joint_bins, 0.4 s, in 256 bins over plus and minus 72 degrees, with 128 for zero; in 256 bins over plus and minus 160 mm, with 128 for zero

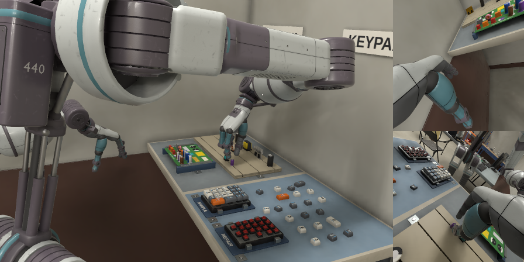R joints 96 31 -103 83 119 -88 -117, 616 -99 64, 0 0 -100, -96 27 0, 10, tips 21 37 154, 24 80 155, 9 54 93. L joints -14 36 6 135 20 -65 22, 425 338 -14, 5 2 -100, -100 2 -5, 119, tips 21 14 152, 30 -130 154, 6 -130 154. Torso joints 534. Base. Camera -409 -621 528, 79 52 -32, 56 -83 2

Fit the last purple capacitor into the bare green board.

128 128 128 127 128 128 127 21 128 128 128 128 128 128 128 128 128 128 128 128 128 128 128 128 255 128 128 128 128 128 128 128 128 128 128 128 128 128
